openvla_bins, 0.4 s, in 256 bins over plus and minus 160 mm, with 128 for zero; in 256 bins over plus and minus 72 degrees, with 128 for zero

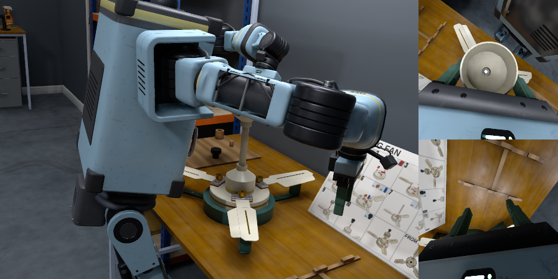R 319 151 1018, -6 94 33, -49 27 -83, 74. L 114 -96 1267, -40 90 -16, -80 -26 55, 92. Base. Camera 668, 6 -94 -34

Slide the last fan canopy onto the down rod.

128 128 128 128 128 128 171 126 160 139 128 128 128 204 128 128 128
